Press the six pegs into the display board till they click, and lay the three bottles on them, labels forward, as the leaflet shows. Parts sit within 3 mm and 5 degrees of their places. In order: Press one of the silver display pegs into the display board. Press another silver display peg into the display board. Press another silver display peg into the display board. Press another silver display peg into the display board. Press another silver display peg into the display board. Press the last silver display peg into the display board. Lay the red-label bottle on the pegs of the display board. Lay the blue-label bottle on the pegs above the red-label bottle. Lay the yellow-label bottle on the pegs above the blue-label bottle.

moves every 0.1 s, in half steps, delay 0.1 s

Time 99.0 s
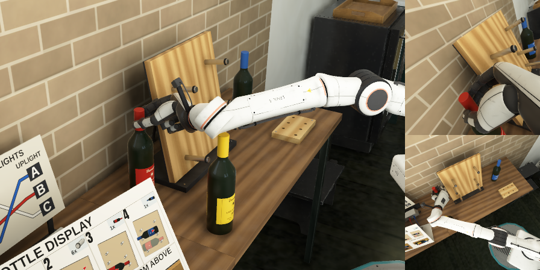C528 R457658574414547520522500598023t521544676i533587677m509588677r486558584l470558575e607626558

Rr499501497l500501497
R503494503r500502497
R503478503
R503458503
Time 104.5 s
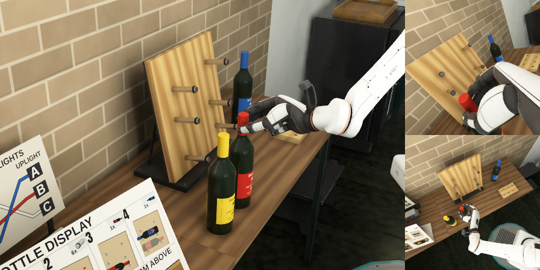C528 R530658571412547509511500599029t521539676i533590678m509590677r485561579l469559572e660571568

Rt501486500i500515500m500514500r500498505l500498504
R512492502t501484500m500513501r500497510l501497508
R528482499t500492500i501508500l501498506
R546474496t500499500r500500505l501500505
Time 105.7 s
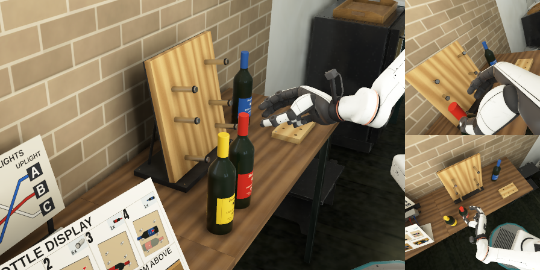C528 R545650569412547510511500599058t522526676i534606678m509606678r486557594l469555585e674567574

hold
hold
hold
R501500502
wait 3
Rt499499501i500502501m500501500
Rt499490502i499512503m500507501r500500504l501499501
Rt499477502i498528502m499521502r499501534l502495518
Rt501469500i496532500m498531502r497537571l499513553
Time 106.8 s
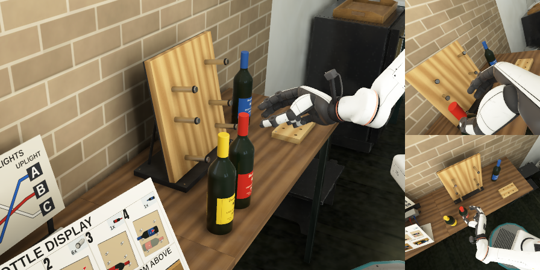C528 R545650569412547510511500599079t521517678i533619681m509614679r486555603l470553589e673567573

Rt501469497i497529496m497527501r495577572l491556567
Rt500479497m498524498r498580543l487587544
Ri499508498r500552510l492574511
Rr501522498
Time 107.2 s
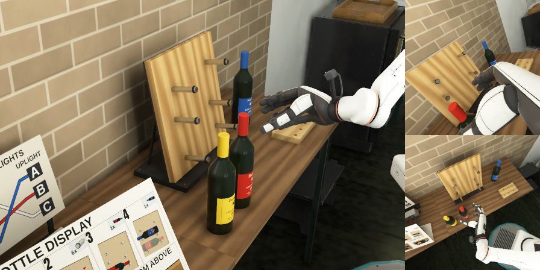C528 R545650569412547510511500599136t521486676i530647677m506645679r482631675l460621656e673567573

Rr500514498l501514493
Rl500508496
hold
R503506497500502500500t500509501i500492501m500495499r500494500l500494503
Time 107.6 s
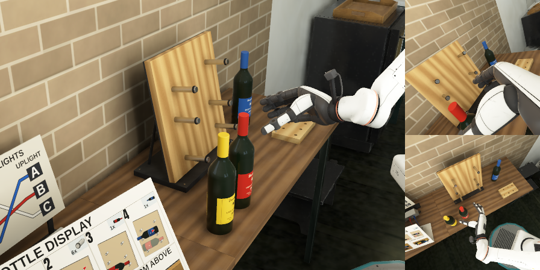C528 R545650569412547510511500599136t521485675i530649677m506649678r482649673l461644647e673567573

R505526487501510502500t500514501i500486501m500490499r500488500l500490505
R506548473499520503500t500515501i500485501m500488500r500488500
R507570460500530504500t500511500i500489500m500487500r500488500
R507586451502534506500i500495500m500489501r500495500l500497501
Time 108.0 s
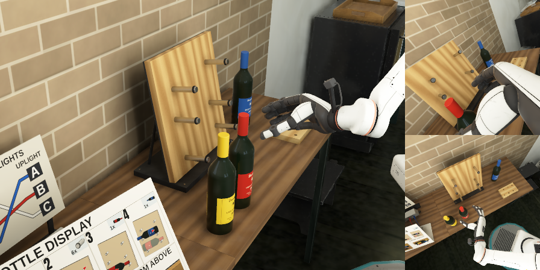C528 R546658565413546519522501598115t521499677i530634678m506639678r482637673l461635652e662572564

R507592449502534506500i500497500m500495500r500495500
R503588457501532506500m500497500r500497500
R497572473501526506500
R490556487502518504500
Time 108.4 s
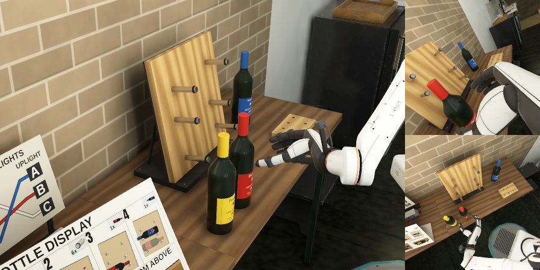C528 R547678556420541543548500588105t521504676i530630678m506630678r482630673l461632653e643586546

R483536501501510502500
R481520511
R489508509
R496502506
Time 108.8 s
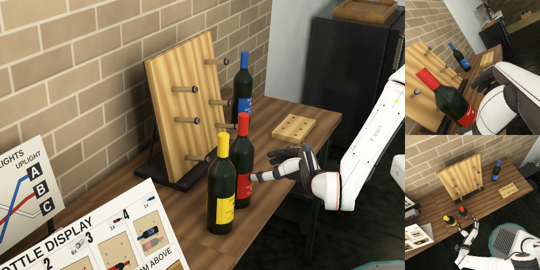C528 R543684557422540548552500585105t521504676i530630678m506630678r482630673l461632653e638592543

hold
hold
R492506517
R480516530
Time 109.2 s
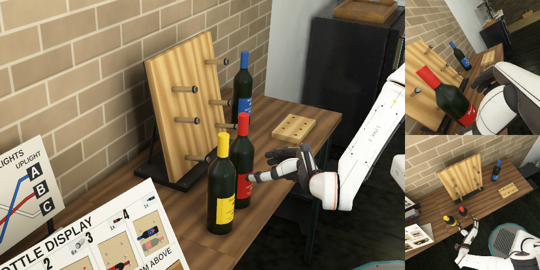C528 R543684557422540547552500586105t521504676i530630678m506630678r482630673l461632653e637592544

R471520539
R468520538499500498500t500504500i500497500m500497500r500497500l500491502
R466522537t500509500i500492500m500491500r500492500l500485502
R464520533t500513500i500488500m500488500r500488500l500483502
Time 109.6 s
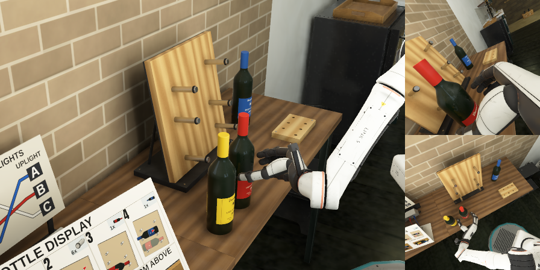C528 R536689565422541547552500585101t521505676i530628678m506628678r482628673l461627654e631596546

R468518527t500512500i500488500m500488500r500488500l500487500
R476512521t500511500i500488500m499488500r500488500l500495500
R488506512t500510500i500488500m499488500r500488500l500496500
Rt500501500i501500500m500501500r500496500l500502500
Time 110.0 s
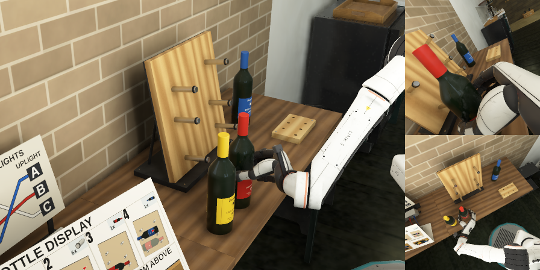C528 R529693570422541547552500585073t521518677i530613678m506613678r482613673l461611655e627599547

Rt501510500i500498500m500502500
Rt501522497i500494499m500499499r500501500
Rt502530495i499487498m500494498r500497500
Rr500495499
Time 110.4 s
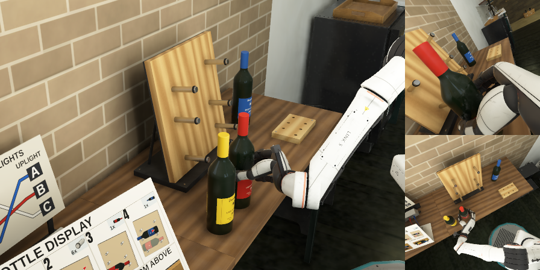C528 R529693570422541547552500586068t522522676i530611678m505613677r482611673l461613655e628599547

Rt501531494i500482497m500488498l500496500
Rl500495500
hold
Rt501532494m501490499
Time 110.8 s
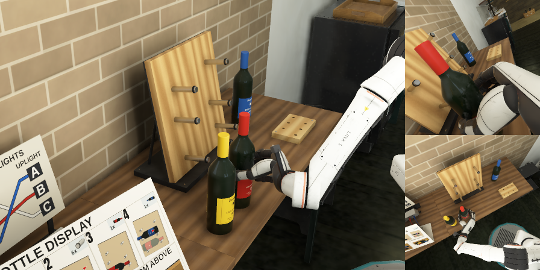C528 R529693570422541547552500586067t522522677i530609678m506611678r482610672l461608655e627599547

hold
R502498504
R502496504
R502478504
R502458504498500501500
R501446506498498505500
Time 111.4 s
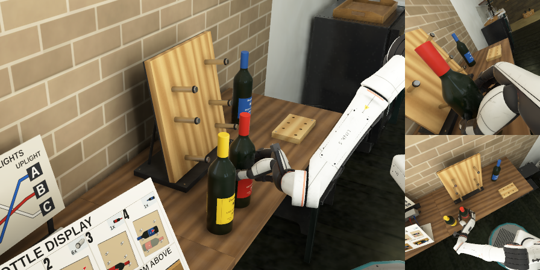C528 R529690571422542547552500586067t518522676i530609678m506612678r482611672l461608655e629597548

R502446510492494508500
R500464515489492509500t506532494
R496476521486488513500
R495490528480486515500
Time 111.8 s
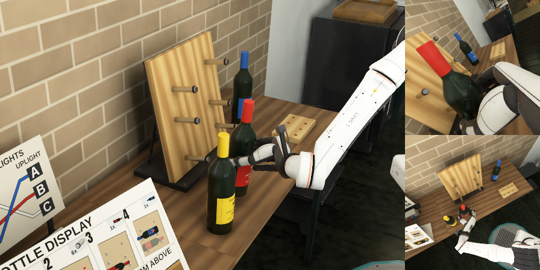C528 R527683574415539537544513589067t519523677i530610678m506612678r482611672l461608655e635589553

R494492533477482518500
R494498533477480517500
R497500534475480517500
R498500536474482516500t507531494i499483498
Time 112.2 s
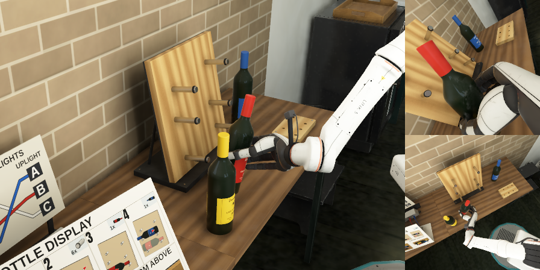C528 R525684579407532519530532590067t519523677i530610678m506612678r482611672l461608655e641582562

R498500536473482514500t504532494r500496500
R499502533471482514500
R503502532471482513500
R504500531472484510500
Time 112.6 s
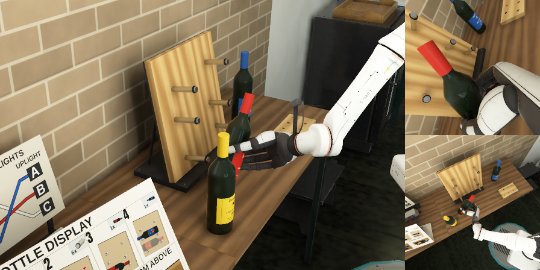C528 R524686585402522498510555583067t518524676i529611678m505614679r482612673l461608655e646577571

R504498529471486508500
R505500526472488506500t506530494i500482497r501495499
R504498524471490504500
R505496526470492502500
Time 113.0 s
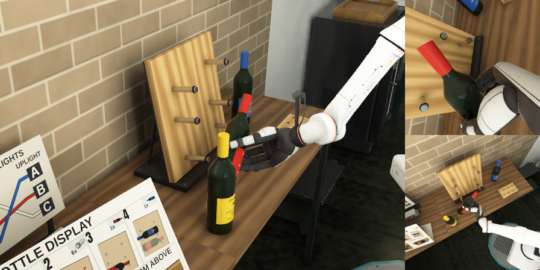C528 R524687589402516486501570571067t519524676i529611678m505614679r482612673l461608655e649575578

R507494527470496500500
R510496528467500494500
R510494528466506493500
R507492525466510493500
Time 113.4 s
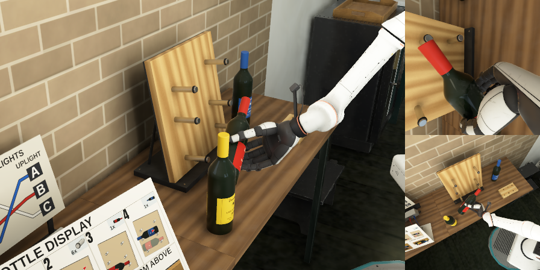C528 R526687594402514483503586552067t520525676i529612678m506614679r482612673l461608655e654572583

R505488517467514490500
R504488514469516489500i500480497m500486497
R502486510470516491500
R503486512469518489500
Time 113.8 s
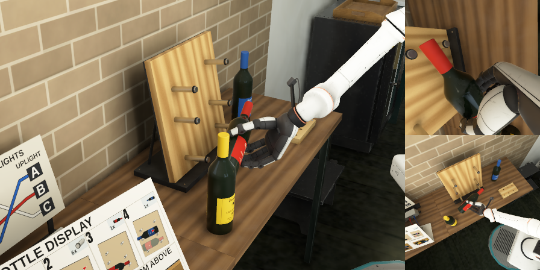C528 R526686598402518491515595528067t521525676i530612678m505614679r482612673l461608655e657571584

R503486512469518489500
R503488512469518489500t502528495
R502488514471518488500
R501486513474516490500
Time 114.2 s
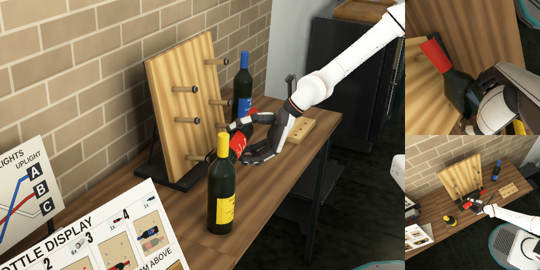C528 R527686602404527500527596500067t522526676i530613678m505615679r482612673l461608655e659571585

R498486512476514491500
R494488511479512492500t500527495i499479497
R492490512482510493500
R488494514489508494500
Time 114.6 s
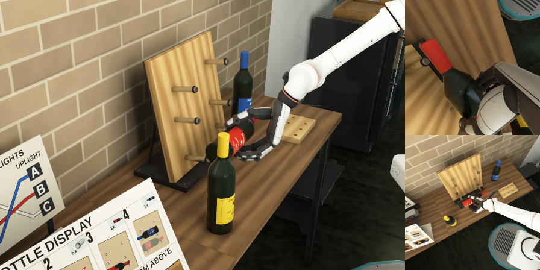C528 R525685604406534505533593483067t522526677i530613678m505615679r482612673l461608655e657571587

R488496512495504498500
R490496507496502502500t499527494m501486497
R497494503
R501494502
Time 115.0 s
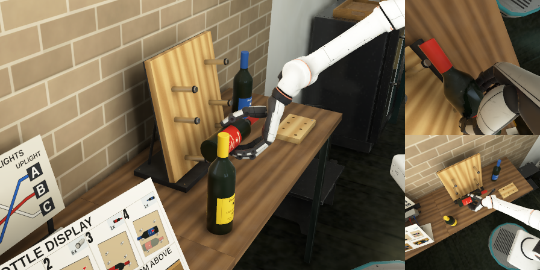C528 R523685606406535505533593481067t522526676i530613678m506615679r482612673l461608655e655572588

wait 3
Rt498527495
hold
R504492498
hold
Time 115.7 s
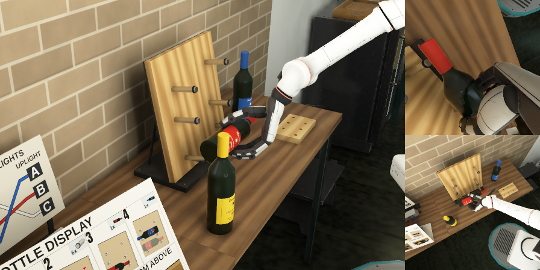C528 R523686606406534505533593481067t521525677i530613678m506615679r482613673l461608655e655572588

R504492498
hold
hold
R485494511497496497500
R466496523495492498500
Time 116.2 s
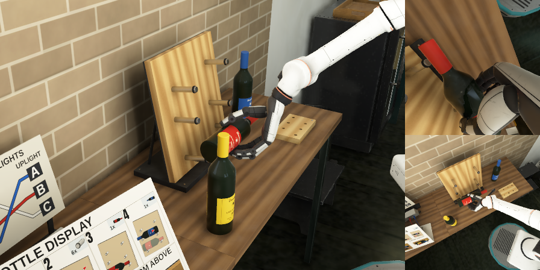C528 R522685606407535504534592481067t520525677i530613678m506615679r482613673l461608655e654573588

R453500533495492498500
R451504532497494497500
R451502532497496499500
R454504529t498527494i500479497
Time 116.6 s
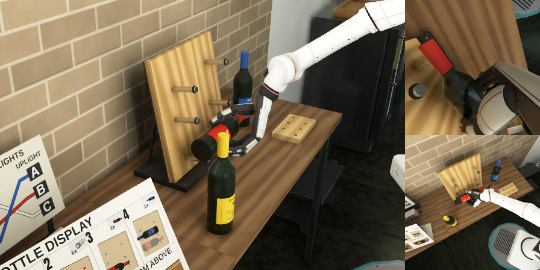C528 R511687613407538499537591480067t520525677i530613678m506615679r482613673l461608655e643579593

R465504524
R477502517
R486496508
R492494506
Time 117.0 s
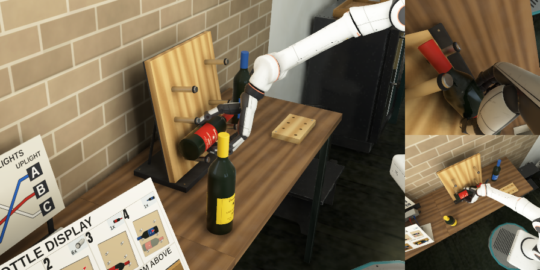C528 R504689617407537498537591480067t520525676i530613678m506615679r482613673l461608655e637583596

R495494504
hold
hold
R502492499
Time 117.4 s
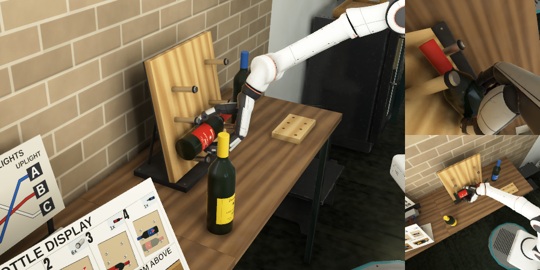C528 R503690617407537499537591480067t519526676i530613678m506615679r482613673l461608655e636583596

hold
hold
R502500499
R504508498499498503500
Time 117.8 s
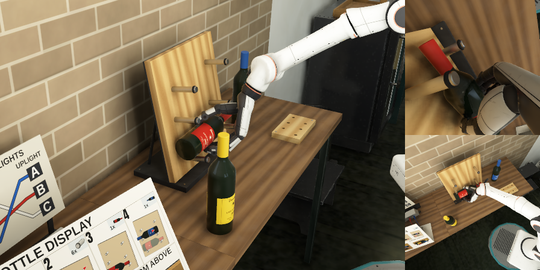C528 R503690617407537499537591480067t519526676i530613678m506615679r482613673l461608655e636583596

R504512498t501527495r500494499
R504512498
hold
hold
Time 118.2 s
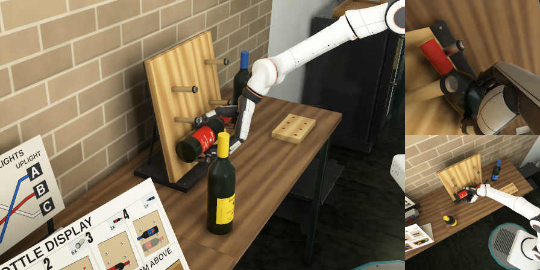C528 R503692617407535498535592480067t520525676i530612678m506614679r482613673l461608655e636584596

R503502501
hold
R502506499502498499500t500521496i499485498m500489498r500496500
Rt500507499i500495499m500496499r500499500
R500504500t500499500i500501500m500501500r500501500l500501500
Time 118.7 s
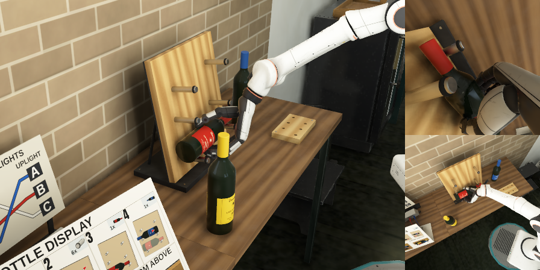C528 R503692617406535498535592481068t520524676i530612678m506614679r482612673l461608655e636584596

R501502502499500498500i500502500m500502500r500502500l500502500
Rt500499500i500502500m500502500r500503500l500503500
Rt500498500i500502500m500502500r500503500l500503500
Rt500493500i500505500m500505500r500506500l500507500
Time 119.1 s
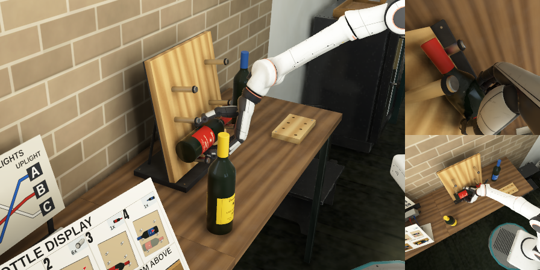C528 R502692617407536498535592481073t520522676i530615678m505617679r482616673l461611655e635584596

R506502498t501487500i500510500m500510499r500510500l500515500
R508500499t501487500i500510500m500510499r500510500l500516499
R528490499i500506500m500505499r500505500
R550480500t501496500m500499500
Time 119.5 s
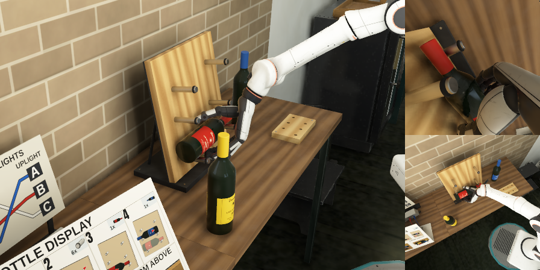C528 R505692617407536498536591481096t521509676i530625678m505627678r482626673l460628654e637583596

R569466499m500498500l501500500
R575462496
R560462494
R536470493
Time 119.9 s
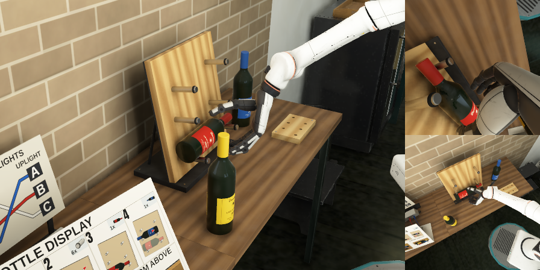C528 R519684616407535498535592481097t521508676i530625678m505625678r482626673l461628654e650575593

R517482495
R507492497
hold
R502496499
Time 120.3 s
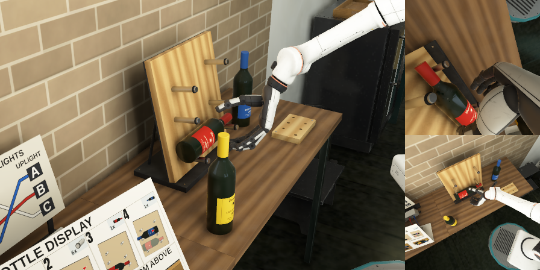C528 R521682616407536498536591481097t521508676i530625678m505625678r482626673l461628654e653573592

hold
hold
R525490502t500497500i500503500m500503500r500503500l500503499
R548482506503500501500t500496500i500504500m500504500r500504500l500504499
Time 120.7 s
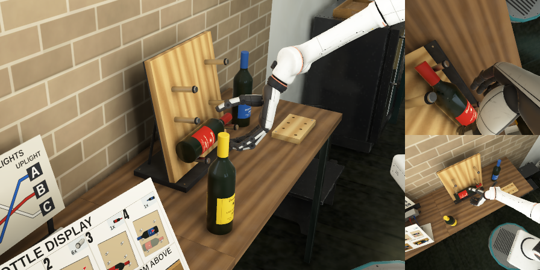C528 R523681616407536498536591481097t521507676i530626678m505626678r482626673l461628654e655573592

R565482520513496505500
R569494538523494508500
R563508560534492509500
R555516577547492508500
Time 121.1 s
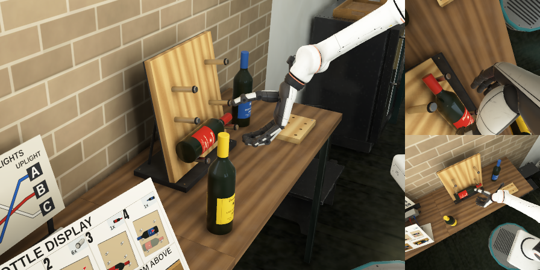C528 R537680624405531499531595498104t521504676i530629678m505629678r482630673l461632653e666569590

R549520584554492505500
R547518584555492502500
R544518588557494502500
R542520588556496500500
